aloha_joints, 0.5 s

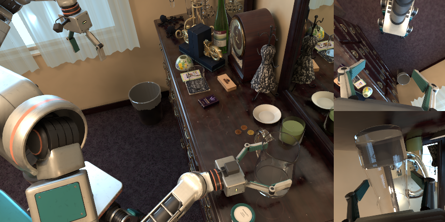R joints -34 31 39 117 143 34 -118, 414 -774 982, 74 -67 0, 67 74 0, 132. L joints 117 9 -85 94 -104 119 -132, 419 -16 1168, 0 0 -100, 0 100 0, 144. Torso joints 296. Camera -95 -849 1705, 52 49 -70, 57 -81 -15
[2.051, 0.157, -1.479, 1.642, -1.809, 2.085, -2.312, 1.00, -0.593, 0.541, 0.684, 2.046, 2.494, 0.590, -2.066, 0.92, 0.296]

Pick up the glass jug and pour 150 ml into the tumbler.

[2.051, 0.157, -1.479, 1.641, -1.809, 2.085, -2.313, 1.00, -0.585, 0.555, 0.679, 2.029, 2.497, 0.591, -2.062, 0.64, 0.296]
